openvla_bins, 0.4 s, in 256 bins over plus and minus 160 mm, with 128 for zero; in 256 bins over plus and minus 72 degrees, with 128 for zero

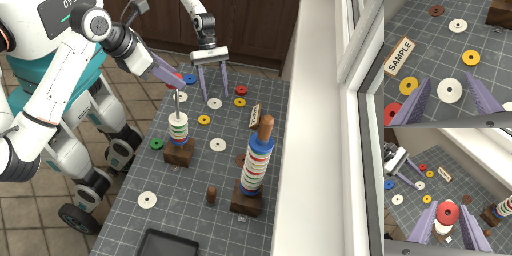R -43 -125 805, 57 28 78, 46 68 -57, 42. L 85 -119 1177, 17 97 19, -97 20 -17, 68. Base. Camera 870, 0 -65 -76

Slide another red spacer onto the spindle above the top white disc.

130 128 129 128 128 128 64 128 132 134 128 128 128 135 128 128 128
